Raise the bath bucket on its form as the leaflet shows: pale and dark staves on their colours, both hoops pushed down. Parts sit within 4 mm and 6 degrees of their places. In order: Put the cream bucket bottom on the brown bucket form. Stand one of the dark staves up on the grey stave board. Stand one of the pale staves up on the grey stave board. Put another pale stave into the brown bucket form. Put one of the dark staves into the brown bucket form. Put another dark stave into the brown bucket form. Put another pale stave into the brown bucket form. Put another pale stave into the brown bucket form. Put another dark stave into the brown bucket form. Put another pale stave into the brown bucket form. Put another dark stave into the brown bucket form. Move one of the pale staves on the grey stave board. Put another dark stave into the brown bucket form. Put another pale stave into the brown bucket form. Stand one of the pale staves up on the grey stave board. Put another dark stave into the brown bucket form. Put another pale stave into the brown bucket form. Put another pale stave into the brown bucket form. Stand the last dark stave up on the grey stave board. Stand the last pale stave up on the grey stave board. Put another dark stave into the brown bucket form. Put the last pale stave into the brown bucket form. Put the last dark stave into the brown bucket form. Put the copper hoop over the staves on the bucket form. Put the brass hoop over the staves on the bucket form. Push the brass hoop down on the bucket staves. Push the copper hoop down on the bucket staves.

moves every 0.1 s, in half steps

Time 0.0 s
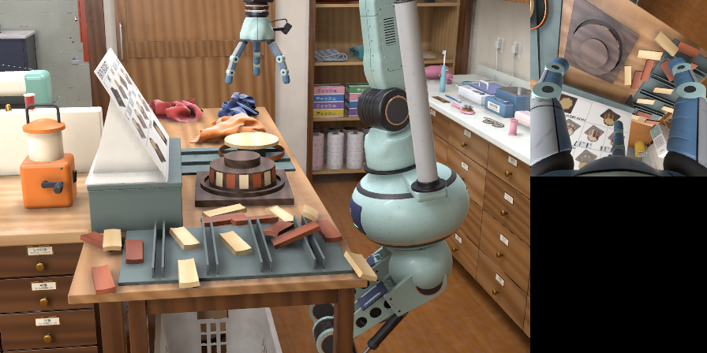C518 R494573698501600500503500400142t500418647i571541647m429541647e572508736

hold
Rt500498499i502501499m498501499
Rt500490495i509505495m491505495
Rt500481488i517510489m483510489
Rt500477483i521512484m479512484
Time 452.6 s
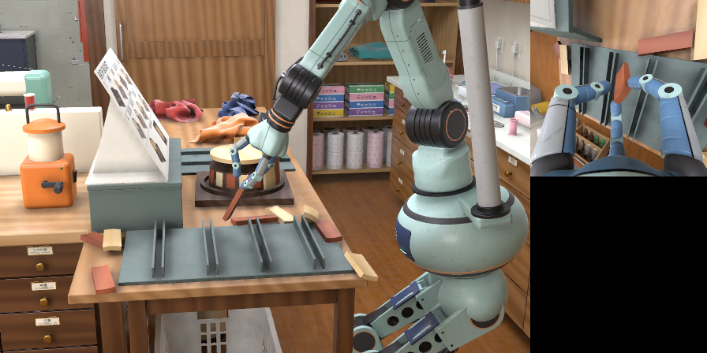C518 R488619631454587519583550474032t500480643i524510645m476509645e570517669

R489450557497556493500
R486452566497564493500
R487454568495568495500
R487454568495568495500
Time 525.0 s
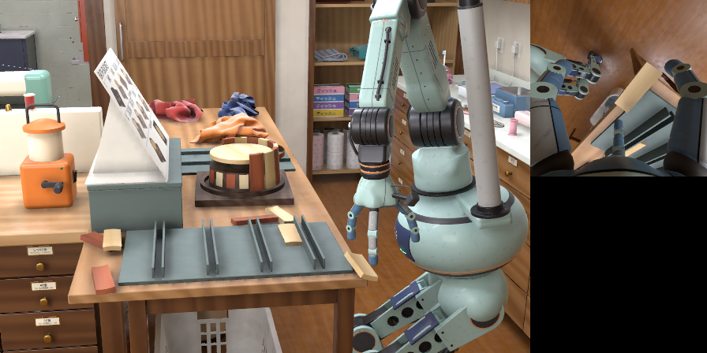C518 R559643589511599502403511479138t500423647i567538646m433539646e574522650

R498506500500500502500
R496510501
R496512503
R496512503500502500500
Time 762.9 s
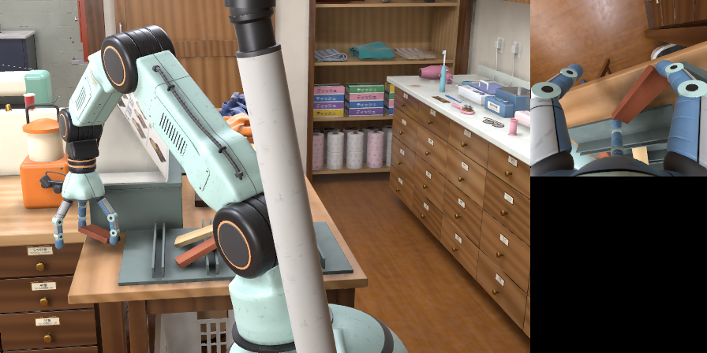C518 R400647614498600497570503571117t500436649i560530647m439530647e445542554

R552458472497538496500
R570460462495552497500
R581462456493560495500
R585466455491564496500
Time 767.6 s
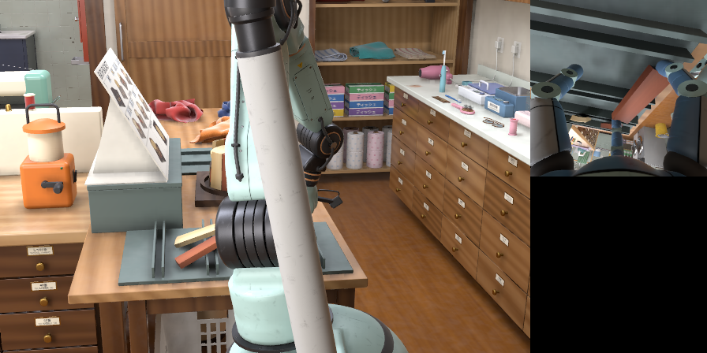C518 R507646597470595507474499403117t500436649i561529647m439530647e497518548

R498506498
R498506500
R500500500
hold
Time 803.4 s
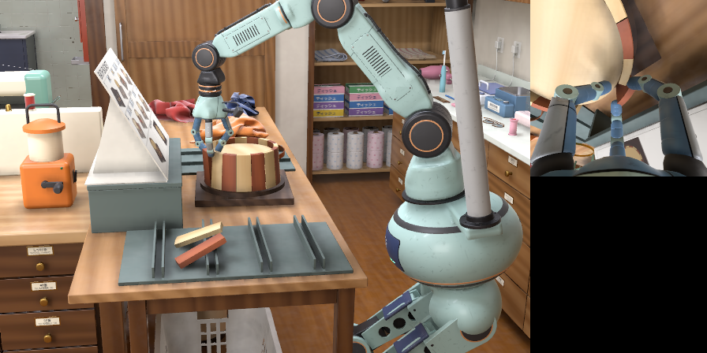C518 R463624706500600502411501454030t500480643i523509645m477509645e541528683

R500500500500500500500
hold
hold
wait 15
R504500501t500506497i482494492m518494492
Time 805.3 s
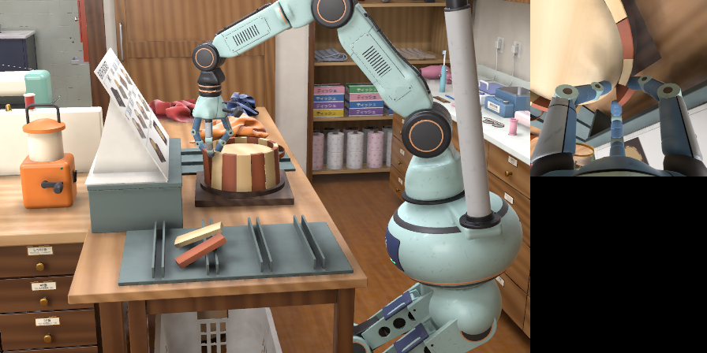C518 R463624706500600502411500454030t500480643i523509645m477509645e541528683

R507500503t500510496i478491489m522491489
R507498505t500503499i484495493m515495493
R507498505t500488504i497502499m501503500
Rt500479506i507508501m493511502
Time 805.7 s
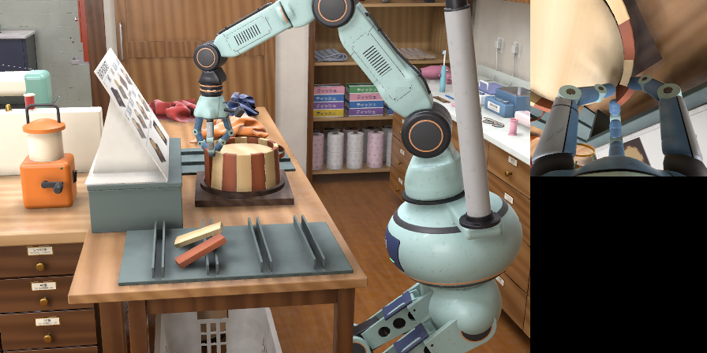C518 R464624707499600502411500454028t500483642i523510645m477506644e542527683

Rt500482504i508508501m491512502
Rt500490502i508506501m491510502
R500498500i504503501m496504501
R500490500i501500500
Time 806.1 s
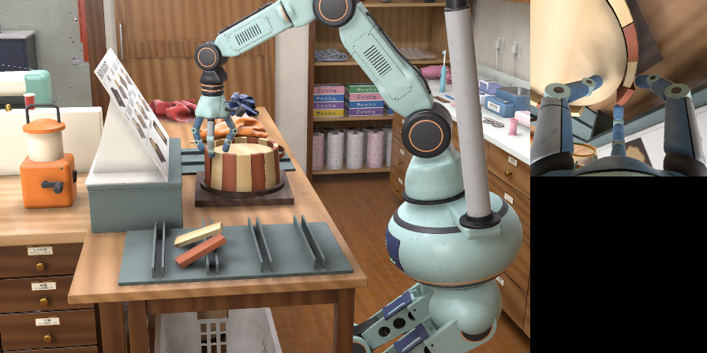C518 R465624707500600502411500454055t500465646i531518646m468518647e542527683

R500480500m501500500
R500470498
R500464492500494498500t500497500i502501500m499501500
R500476469505476493500
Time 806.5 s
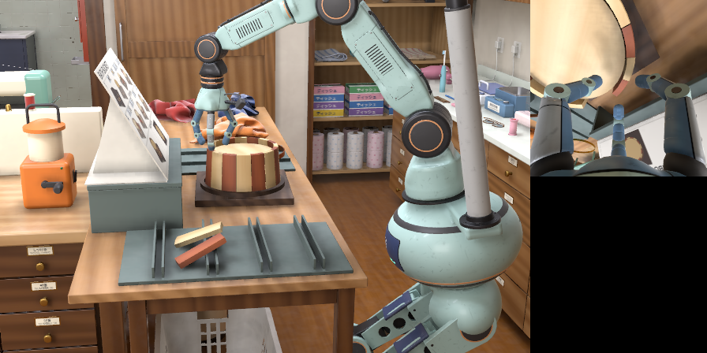C518 R465618706500600502412501453055t500464647i531518646m469518647e544526682

R502490447511458486500t500498500
R504502426517442480500
R506510417519434480500
R508512415521432484500
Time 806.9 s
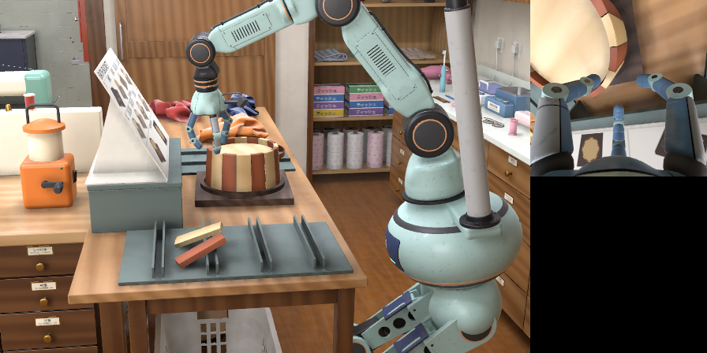C518 R466618692509599514438517423059t500462647i532519646m468519647e542526675

R509512413524432485500
R511512410526432489500
R509514413527432493500
R510512415528432497500
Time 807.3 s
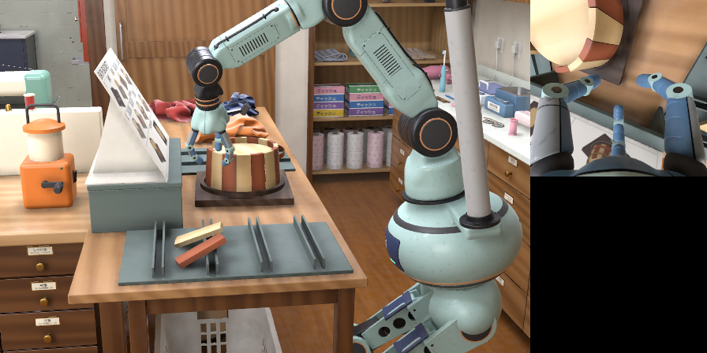C518 R468620674504593537486537408059t500462647i533519646m468519647e543525665

R512512414529430501500
R514512414527432505500
R514514416526432507500
R512514416524432510500
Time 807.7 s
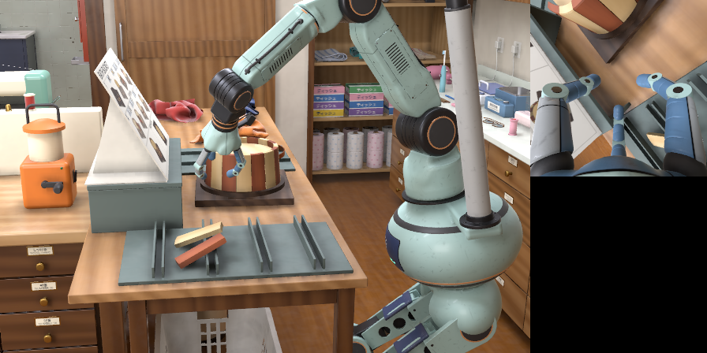C518 R470623656478583552530556423059t500462647i533519646m468519647e549523656

R512512416523432514500
R514512418522432518500
R514514418520430520500
R513514418517430523500
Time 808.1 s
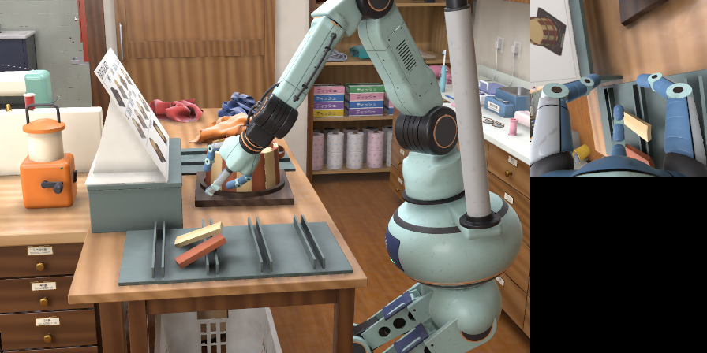C518 R472625638443569544554572457059t500462647i533519646m468519647e555521651

R511512422513432526500
R509512423509430527500
R510514427507434525500
R507514444504450520500
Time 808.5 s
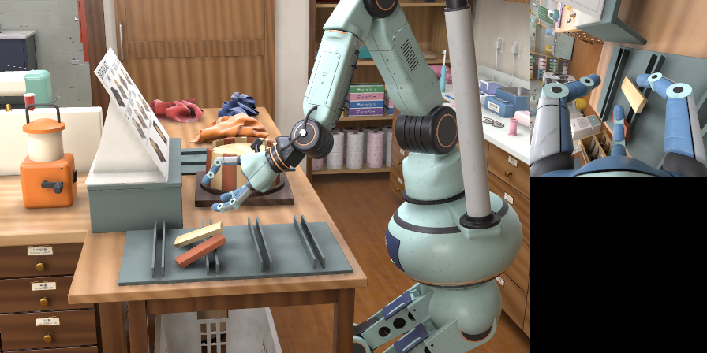C518 R473628620417553513553585492059t500462647i533519646m468519647e556521648

R503512465501468514500
R499510486500484508500
R500506498
R498502500
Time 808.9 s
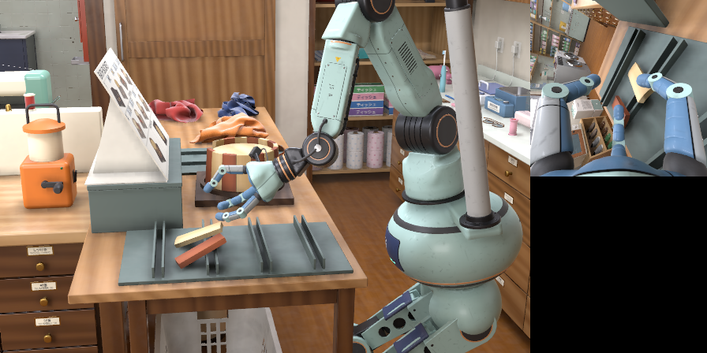C518 R474630615412548500548588500059t500462647i533519646m468519647e554522647

R498500500
hold
hold
R499510504
R499520506
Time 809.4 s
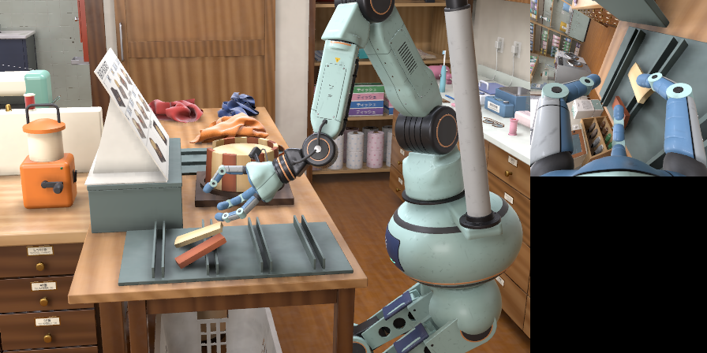C518 R474630615412548500548588500059t500462647i533519646m468519647e553523646

R499526506500500498500
R499528504
R499522504
R500514502
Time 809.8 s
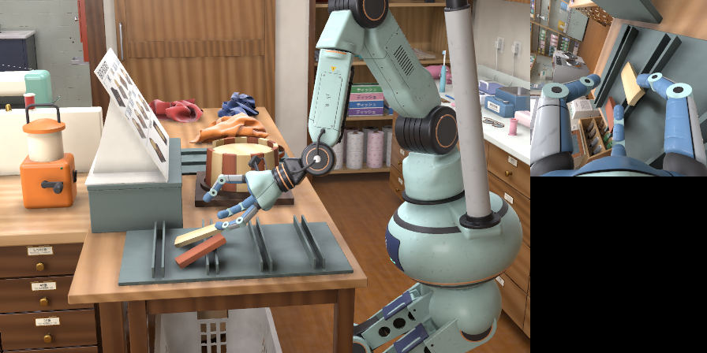C518 R474636616413549500549587500059t500462647i533519646m468519647e550526644

hold
hold
hold
R500502500
R500506500
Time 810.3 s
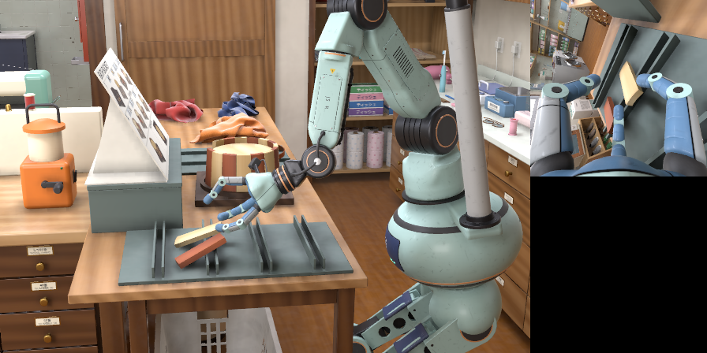C518 R474637616413549500549587500059t500462647i533519646m468519647e549526644

R500510500
R500512500
R500512500
R502510500
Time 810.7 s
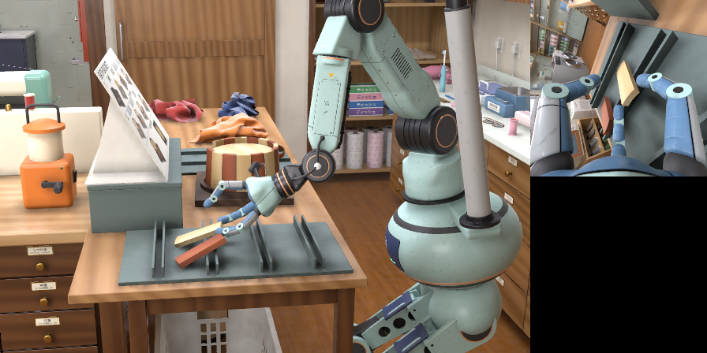C518 R474639616413548500548587500059t500462647i533519646m468519647e548528642

R502508500
R500508500
hold
hold
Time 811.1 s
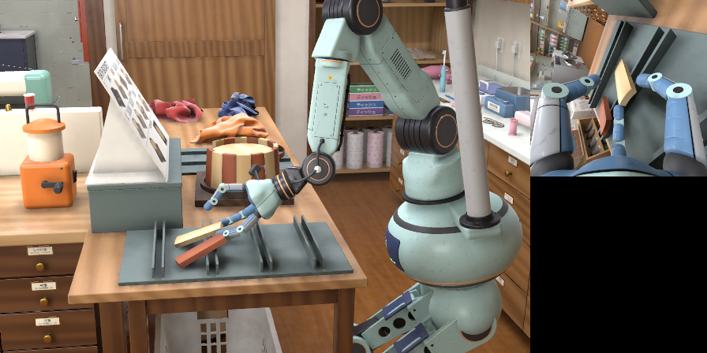C518 R474641616413549500549587500059t500462647i533519646m468519647e547529642

Rt500506500i495497500m505497500
Rt500512500i490494500m510494500
Rt500512500i490494500m510494500
Ri490495500m509494500
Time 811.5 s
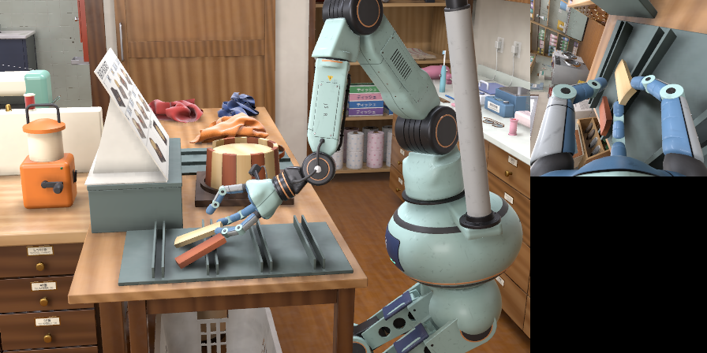C518 R474641616413549500549587500039t500474647i525514647m475514647e547529642

Rt500502499i497498499m504498498
Rt500503498i493497497m508496496
Rt500506497i488495494m512495494
Ri488495495
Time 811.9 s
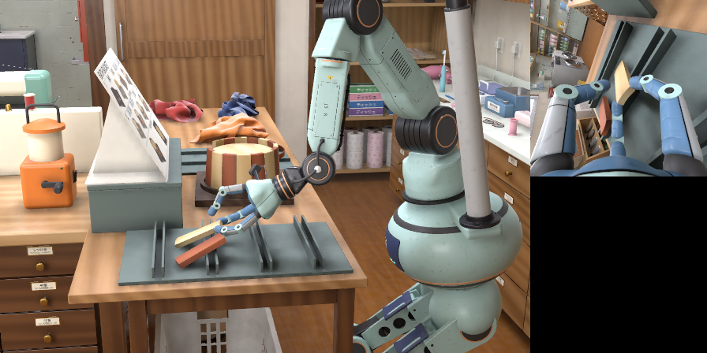C518 R474641616413549500549587500033t500479644i524511646m477510645e547529642

hold
Ri489497496
hold
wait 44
R496490501500502492500
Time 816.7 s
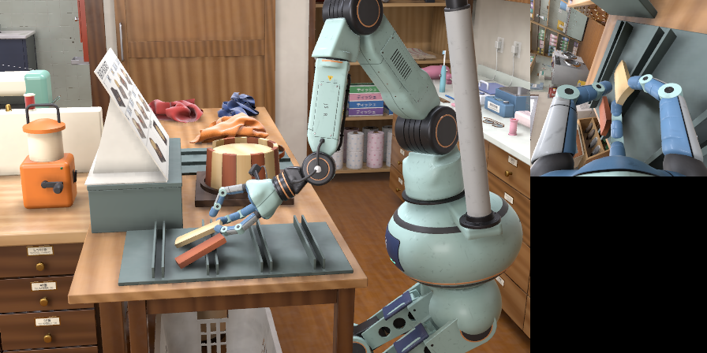C518 R474641616413549500549587500031t500481643i524510645m477509645e547529642

R492480502500502480500
R488472502499500472500
R486472503498500468500
R488476502499500472500
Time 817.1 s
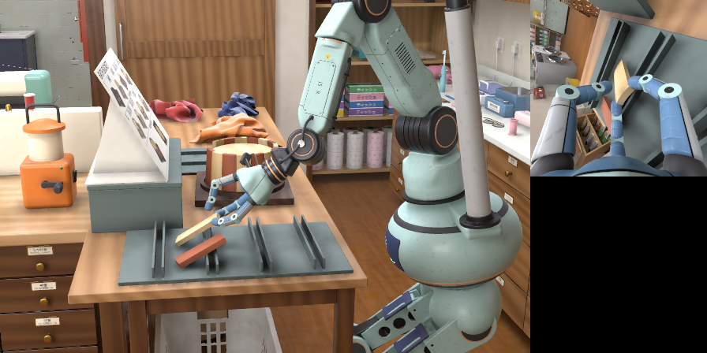C518 R472636617423564501564577499031t500481643i524510645m477509645e553522649

R492484500498498480500
R496492499
R498498498499500496500
hold
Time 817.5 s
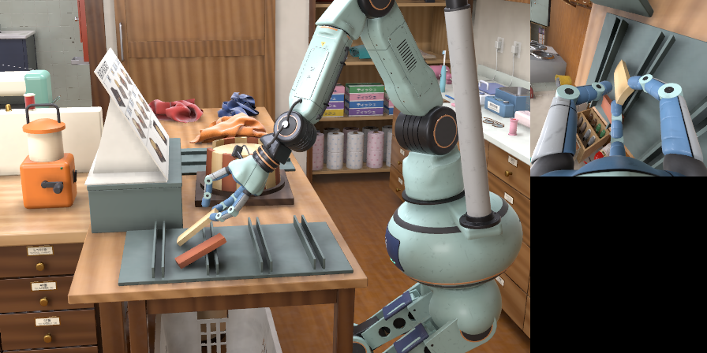C518 R471634617429571500571571498031t500481643i524510645m477509645e555520652

hold
hold
hold
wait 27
R500486500
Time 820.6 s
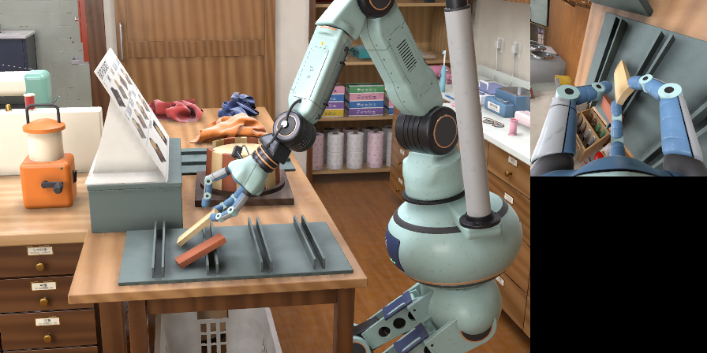C518 R471634617429571500571571498031t500481643i524510645m477509645e555520652

R500472502500502500500
R501460504500510500500
R498454509500520498500
R493458518499540494500
